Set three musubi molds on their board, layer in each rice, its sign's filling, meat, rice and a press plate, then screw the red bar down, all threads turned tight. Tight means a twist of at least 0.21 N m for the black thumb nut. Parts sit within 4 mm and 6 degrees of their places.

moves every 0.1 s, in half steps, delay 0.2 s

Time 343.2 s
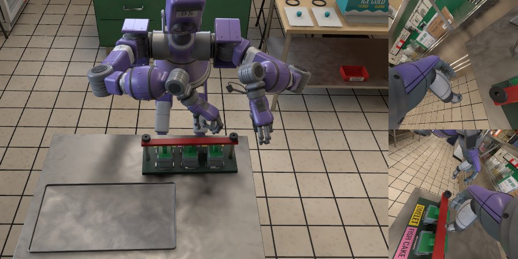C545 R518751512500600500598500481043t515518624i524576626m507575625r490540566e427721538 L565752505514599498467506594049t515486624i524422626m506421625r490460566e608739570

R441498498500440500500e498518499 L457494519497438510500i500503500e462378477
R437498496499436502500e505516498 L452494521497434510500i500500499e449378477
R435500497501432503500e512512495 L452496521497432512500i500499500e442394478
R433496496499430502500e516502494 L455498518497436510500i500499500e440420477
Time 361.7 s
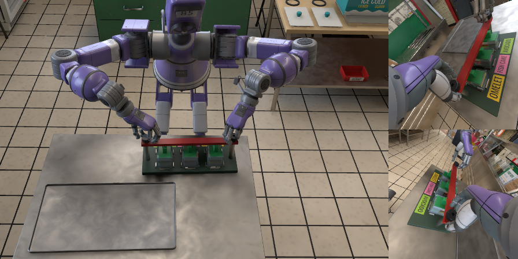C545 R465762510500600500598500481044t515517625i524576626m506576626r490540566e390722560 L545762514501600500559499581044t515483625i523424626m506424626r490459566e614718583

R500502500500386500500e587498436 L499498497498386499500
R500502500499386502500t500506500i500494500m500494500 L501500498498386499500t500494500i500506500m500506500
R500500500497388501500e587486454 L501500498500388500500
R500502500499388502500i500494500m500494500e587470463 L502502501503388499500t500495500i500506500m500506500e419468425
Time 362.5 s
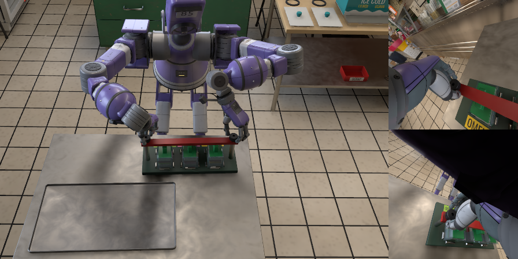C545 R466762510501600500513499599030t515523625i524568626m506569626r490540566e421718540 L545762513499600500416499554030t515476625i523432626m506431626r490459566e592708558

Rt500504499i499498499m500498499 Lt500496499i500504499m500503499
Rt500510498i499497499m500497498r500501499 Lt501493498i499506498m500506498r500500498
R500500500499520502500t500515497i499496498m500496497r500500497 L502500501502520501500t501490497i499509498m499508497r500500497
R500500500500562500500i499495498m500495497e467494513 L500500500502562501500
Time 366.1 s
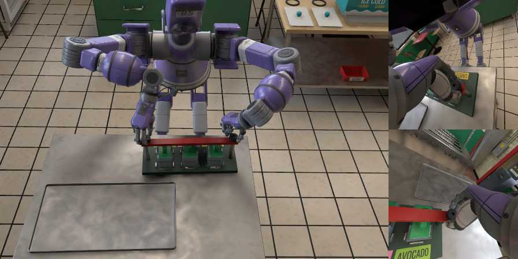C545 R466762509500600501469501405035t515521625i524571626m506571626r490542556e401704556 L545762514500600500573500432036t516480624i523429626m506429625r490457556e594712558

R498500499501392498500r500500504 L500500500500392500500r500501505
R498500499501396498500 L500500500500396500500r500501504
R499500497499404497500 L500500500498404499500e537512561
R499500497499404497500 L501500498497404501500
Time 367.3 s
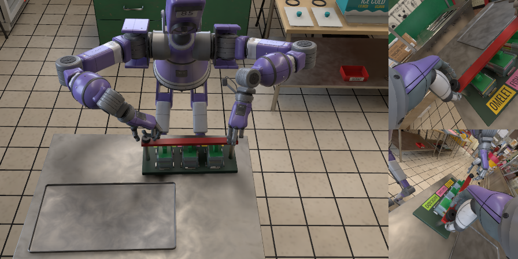C545 R465762510500600500596500528044t515517625i524576626m506576626r490540566e396724554 L545762514500600501516499599044t515482624i524424626m506424625r490459566e612718580

R500498500499386502500 L500500500501386498500
R500500500499390502500t500506500i500494500m500494500e586466464 L500498500501388498500t500495500i500506500m500504500e419468425
R500502500498388504500t500505500i500494500m500494500e583430480 L499502502501388498500t500496500i500506500m500504500e415462436
R498498499498416504500t500500499i500494500m500494500e561426494 L502500501501414498500t500496500i500506500m500504500e434460461
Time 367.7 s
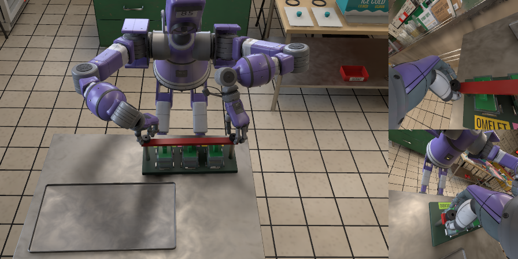C545 R466762510501600500547499588035t515522625i524572626m506572626r490540566e414723543 L545762513499600500440499580036t515479625i524428626m506427625r490459566e600711564

R497496501499456502500i500494500m500494500 L502498501501456498500t500496500i500506500m500504500
Ri500494500m500494500 L501500503501488498500t500495500i500501500m500504501
R498500499i500494500m500498499 L499500502t500500499m500504500
Rt500504500i499498499m500498498 Lt500501500m500502500
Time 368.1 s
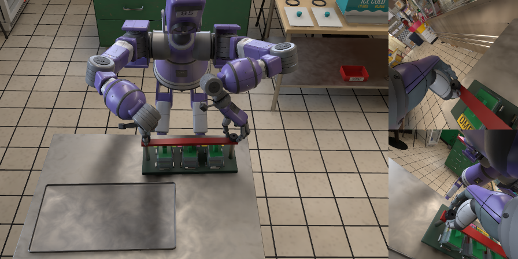C545 R465762510501600501491499600027t516523624i524565626m506565626r490540566e426713540 L545762513500600500406500534027t515475625i524434626m506432625r490459566e588705555

R499500497499528502500t500508499i499496498m500496497r500501498 L500502500502528501500t500495499i499507499m500502499r500500499
R499502497499572502500t500512498i498494497m500493497r500500497e462496515 L500502500502570501500t500489498i499508498m500504498r500500497e547504536
R500500500497602501500t501510498r500500497 L500500500500602500500t500490498
R500500500497612501500r500500497e418496536 L497500501499612502500t500490498i499507498r500500497
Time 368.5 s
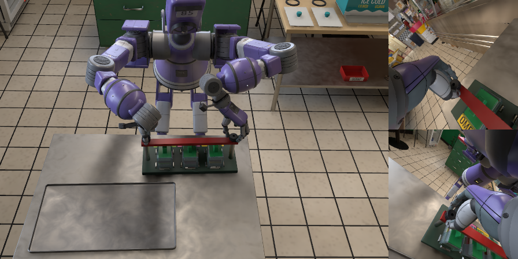C545 R465762510500600501497499600025t515524624i524563626m506564625r490540565e425713540 L545762513500600500408500539026t515474624i524434626m506434626r490459566e588705556

R499500497500616500500r500500497e411494545 L497500501499614502500t500489497i499508498m500504498r500500497e583550576
R499500497501616498500r500500497 L497500501499614502500t501488497m500505498
R498500499501612498500t503509498r500501497 L500500500500612500500r500500497
R496500498498612499500 L498500499500610500500i498509498
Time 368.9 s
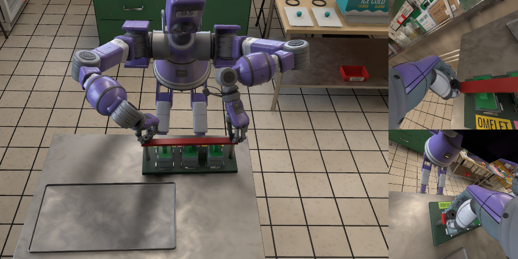C545 R466762510499600500565501576024t514524624i524563625m506563625r490540561e410712547 L545762513500600501460499592024t515473624i524434626m506434625r490459562e604710569

R496500498500610500500 L497500501500608500500r500499497
R496500500499606497500r500501498e441494562 L497500501499604502500
R497500501499604497500 L497500501499602502500
R497500501499596497500 L497500501499594502500i499508498m500505499r500499498e495504488
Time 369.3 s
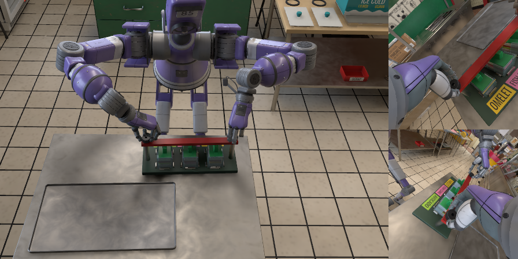C545 R466763509499600500600501508024t515525624i524563625m506564625r490541558e394710559 L545762514501600501535499594024t515473624i524435626m506434625r490459559e613720581

R497500501500588500500e488464534 L497500501500588500500
R496500503500586500500e492480521 L497500501500586500500
R498500504500584500500e496502503 L497500501500584500500
R498500504498586499500e502518487 L499500502500586500500
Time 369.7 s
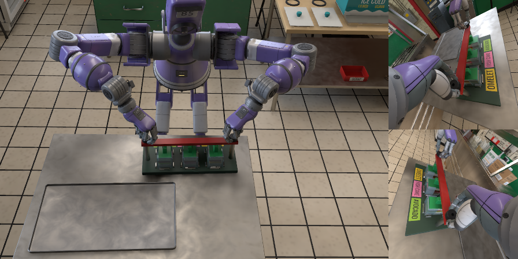C545 R466763509499600500583501444024t515525624i524564625m506564625r490542556e388705568 L545762513500600501586500552024t515474624i524436626m506435625r490458556e613721580

R498500504498594499500e516526468 L498500504498594499500
R498500504500606500500e538514450 L498500504498606499500
R499500502500612500500 L499500502501612498500
R499500502497614501500e581466439 L499500502501614498500e425494421
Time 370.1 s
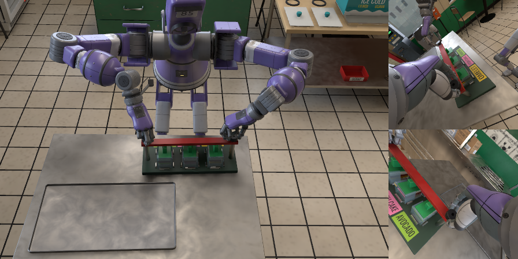C545 R465763509500600500543501410024t515525624i524564625m506564625r490542556e389708566 L545763513499600500600501501024t515474625i524436626m506435625r490458556e607722570

R501500503497614501500 L498500504501614498500
R501500503499612502500e597468447 L499500502499614497500i499507498m500502499r500499500e424486441
R501500503500614500500e598470454 L499500502499616497500e423466453
R500498504499610502500t501507499i500495499m499494498r500501499 L499500502500610496500t500489497i499505498e430432470
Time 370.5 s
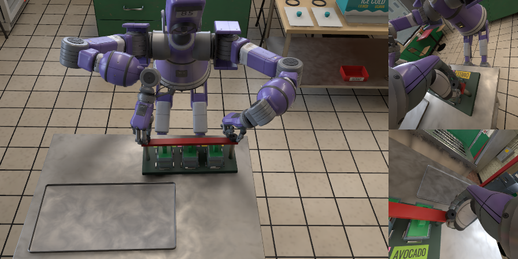C545 R465763509500600500458500409024t515525624i524564625m506564625r490542556e404703554 L545763513499600500565501424024t516474625i524436626m506436625r490458556e594722555

R501498503499570502500t500503500i500498500m500498500r500501500 L499500502500570496500t499496499i499502499m500501500e453442486
R501500503499520502500t500499500i500501500m500501500r500499500 L499498502502520496500t499501500i499500500m500499500r500501500
R502500501500462500500i499501500r500499501 L501498503501462498500t499502500i500499500
R502500501500418500500t500498500i499502500m500502500e439500528 L502500501499416497500t499502500i500499500m500498500e540500526
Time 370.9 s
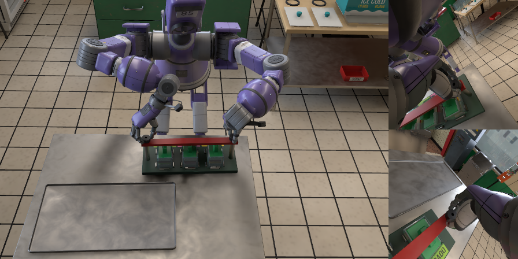C545 R465763509500600500410500457024t515525624i524564626m506564626r490543556e420700547 L545763513499600500501500400024t518474624i524435626m506435625r490457556e581712548

R502500501501396498500t500498500i500502500m500502500 L502500501499394497500t499502500i500498500m500497500
R502500501500388500500t500495500i500506500m500506500r500500501 L502500501501390498500t500504500i500495500m500495500r500500501e565496550
R500500500500388500500t500494500i500510499m500510499r500499504e400550549 L502500501500388500500t499508500i500490500m500491501r500501505
R500500500500390500500t500496500i500508499r500499505 L500500500500388500500t499505500r500502506e578514572
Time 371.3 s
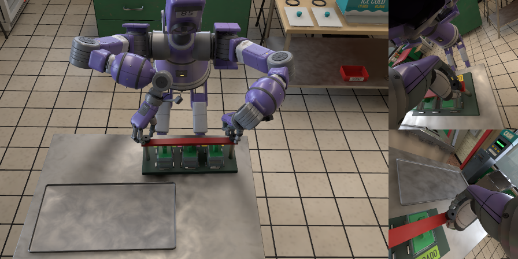C545 R465763509500600500439500421029t515523624i524567626m506567626r490542557e410701551 L545763514500600500546500411029t516477625i524433626m506433625r490458556e588712553

R497500501501390498500i500504500r500499506 L502500501500388500500t499502500i500496500m500495500r500502506
R500500500501388498500m500501500r500499505 L502500501500388500500r500501505
R500500500499394497500e456532541 L502498501500392500500
R498500499501398498500r500500502 L500498500500396500500r500500502
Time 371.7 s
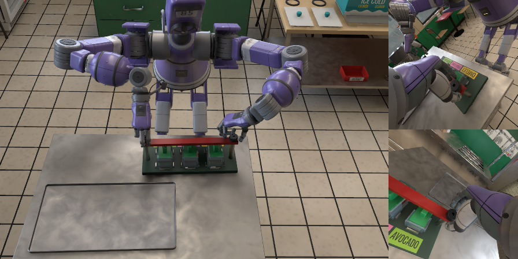C545 R465763509499600500503500400043t515518624i524576625m506576625r490541561e392710562 L544763513500600500592500461044t515483625i524424626m506425626r490459561e602714566

R499498497501404498500 L500500500500404500500r500500501
R499500497501404498500e501542485 L500500500499406502500e523506545
R500502500498406499500 L500500500499408502500e518516531
R500502500500408500500 L500500500500408500500e512524512
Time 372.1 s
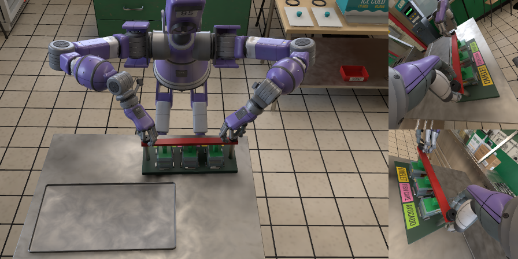C545 R465762510499600500570501429044t515517624i524576625m506576625r490540565e386716567 L545763513501600501594499534044t515483625i524424626m506424625r490460565e611714580

R500500500500406500500 L502502501500406500500e500524491
R500500500500400500500 L501500498500400500500e489510472
R500500500500392500500 L501500498500392500500
R500500500500386500500 L499498497498386499500
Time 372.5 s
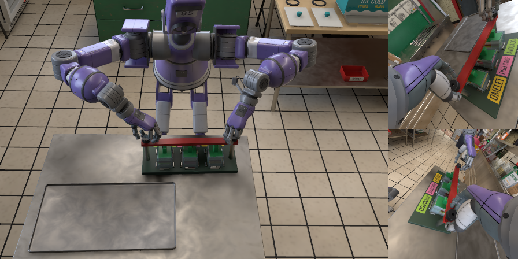C545 R465763510500600500600500495044t515517624i524576625m506576625r490540566e390722560 L545763514500600501546499589044t515483625i524424626m506424625r490460566e614718583

R500502500500388500500t500501500i500498500m500499500e589494437 L501500498498386499500t500498500i500504499m500501500
R500502500499388502500t500505500i500495500m500496500 L501500498500388500500t500494500i500507499m500505500
R500500500499390502500i500495500m500496500e588484456 L501500498501390498500e421464419
R502500501499386502500i500495500m500496500e588462465 L500500500503386499500t500495500i500505500m500505500e414464425
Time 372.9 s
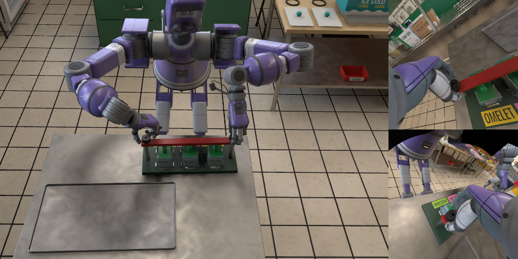C545 R465763510501600500574499567043t515518624i524576625m506576625r490540566e405724547 L545763514499600500471500596043t515482625i524425626m506424625r490460566e606714571

R500500500498392504500t500503500i500495500m500496500e579428483 L500500500501390498500t500495500i500504500m500505500e417456442
R498498499498424504500t500503500i500495500m500496500e556434494 L501500503502422496500t500495500i500504500m500505500e439460466
R498498499499464502500t500503500i500495500m500496500 L501498503502464496500t500495500i500504500m500505500
Rt500498500i500494500m500496500 Lt500499500i500499500m500505500
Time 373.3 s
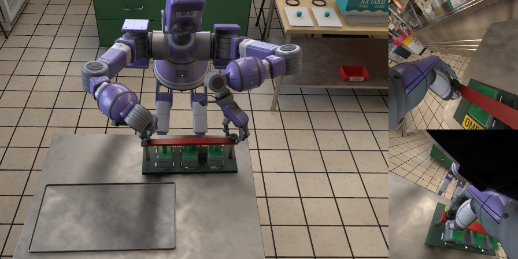C545 R466763510501600501515499599034t515522624i524570625m506571625r490540566e422717540 L545763513499600500417499556031t515477625i524432625m506430625r490460566e591707557

Rt500498500i500494500m500496500 L500500500500500500500t500497499i499501500m500501500
Ri500499499m500496500 Lt500493498i499504499m500502498r500500499
Ri500500499m500496500 Lt500490498i499505499m500503498r500500497
R498500499500504500500t500501500i499498499m500501500 L500500500500502500500t500491498
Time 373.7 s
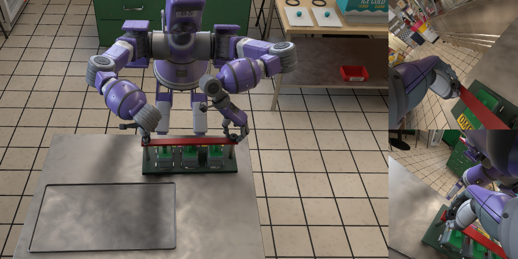C545 R465763510500600501490499600028t515522624i524564626m506566625r490540566e426713540 L545763513500600500406500533026t515474625i524433626m506434626r490460566e587704555

R500500500500536500500t500505499i499495499m500499499 L500500500500534500500i499505499m500504499r500500497
R501500498500576500500t501509499i499493499m500496499r500500497e456498516 L500500500500576500500r500500497
R501500498500600500500t501511498i499492498m500494498 L500500500500602500500
R501500498500608500500r500500497e422492537 L500500500502610501500r500500497
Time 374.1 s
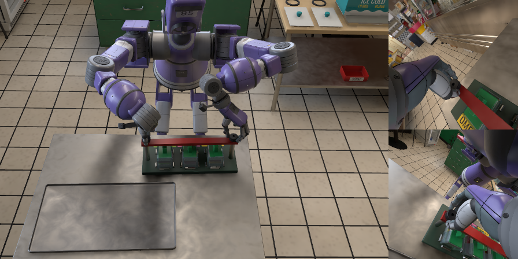C545 R465763510500600500499500600027t515523624i524564625m506565625r490540566e424713540 L545763513500600500409500541025t515473624i524433625m506433625r490460563e588704556

R501500498500610500500r500500497 L498500499502610501500t501490498i499506499m500505499e582548574
R500500500498608499500 L498500499499606502500t501489497i499506498m500505498r500499497
R498500499498612499500r500500497e408506560 L500500500499610502500t501490497
R498500499499608497500r500501497 L499500502500608500500t501489497
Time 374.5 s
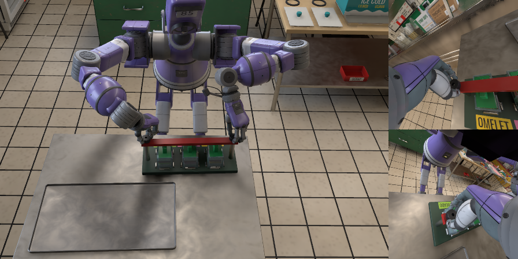C545 R466763510499600500566500575024t515525624i524563625m506564625r490540562e410712547 L545763513500600501460499592024t515473624i524434626m506433625r490460559e603710569

R499500497499606497500 L497500501500606500500t501488497r500499499
R498500499500602500500 L498500499499602502500
R498500499500596500500t502509498r500501498 L498498499499596502500i499506499r500499499
R498500499498590499500 L498500499499590502500r499499499e497506492
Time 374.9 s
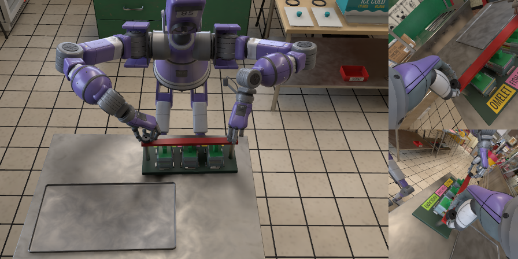C545 R466763510499600500600501507024t514525624i524563625m506564625r490541558e394711559 L545763514501600501536499593024t515472624i524434625m506434625r490459557e613719582

R497500501498584499500e485470535 L497500501498584499500
R497500501498584499500e489486522 L497500501500586500500
R497500501500584500500e494506504 L497500501500586500500
R497500501500586500500e503520486 L497500501500588500500
